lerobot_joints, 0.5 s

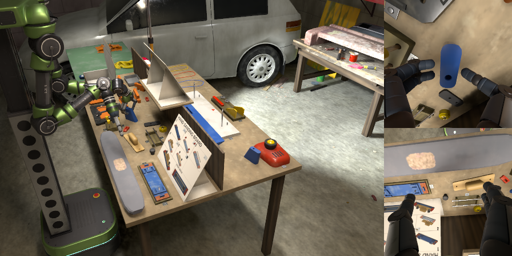R joints -16 -21 134 -44 -111 -88, 331 -228 198, 13 0 -99, 0 100 0, 126, tips 0 -75 146, 12 74 147, -12 74 147. L joints -13 -4 92 -32 -61 -125, 484 181 37, 0 0 -100, 84 54 0, 45, tips 0 32 130, 12 -30 131, -12 -30 131. Torso joints 768. Base. Camera 101 -1763 1154, 33 77 -54, 91 -40 -1
{"right_j1.pos": -16.1, "right_j2.pos": -21.4, "right_j3.pos": 133.6, "right_j4.pos": -43.9, "right_j5.pos": -111.2, "right_j6.pos": -87.8, "right_grip.pos": 100, "right_thumb_x.pos": 0.0, "right_thumb_y.pos": -74.9, "right_thumb_z.pos": 145.6, "right_index_x.pos": 11.5, "right_index_y.pos": 73.7, "right_index_z.pos": 146.7, "right_middle_x.pos": -11.5, "right_middle_y.pos": 73.7, "right_middle_z.pos": 146.7, "left_j1.pos": -13.0, "left_j2.pos": -4.1, "left_j3.pos": 91.8, "left_j4.pos": -31.8, "left_j5.pos": -61.1, "left_j6.pos": -125.5, "left_grip.pos": 36, "left_thumb_x.pos": 0.0, "left_thumb_y.pos": 31.5, "left_thumb_z.pos": 129.9, "left_index_x.pos": 11.5, "left_index_y.pos": -30.3, "left_index_z.pos": 131.0, "left_middle_x.pos": -11.5, "left_middle_y.pos": -30.3, "left_middle_z.pos": 131.0, "t1.pos": 767.9, "forward.pos": 0.0, "left.pos": 0.0, "turn_left.pos": 0.0}

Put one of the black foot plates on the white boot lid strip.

{"right_j1.pos": -16.1, "right_j2.pos": -21.4, "right_j3.pos": 133.6, "right_j4.pos": -43.9, "right_j5.pos": -111.2, "right_j6.pos": -87.8, "right_grip.pos": 100, "right_thumb_x.pos": 0.0, "right_thumb_y.pos": -74.8, "right_thumb_z.pos": 145.6, "right_index_x.pos": 11.5, "right_index_y.pos": 73.6, "right_index_z.pos": 146.7, "right_middle_x.pos": -11.5, "right_middle_y.pos": 73.6, "right_middle_z.pos": 146.7, "left_j1.pos": -13.0, "left_j2.pos": -4.2, "left_j3.pos": 91.2, "left_j4.pos": -32.1, "left_j5.pos": -60.5, "left_j6.pos": -125.0, "left_grip.pos": 31, "left_thumb_x.pos": 0.0, "left_thumb_y.pos": 25.5, "left_thumb_z.pos": 129.9, "left_index_x.pos": 11.5, "left_index_y.pos": -25.3, "left_index_z.pos": 131.0, "left_middle_x.pos": -11.5, "left_middle_y.pos": -25.3, "left_middle_z.pos": 131.0, "t1.pos": 767.9, "forward.pos": 0.1, "left.pos": -0.1, "turn_left.pos": 0.0}
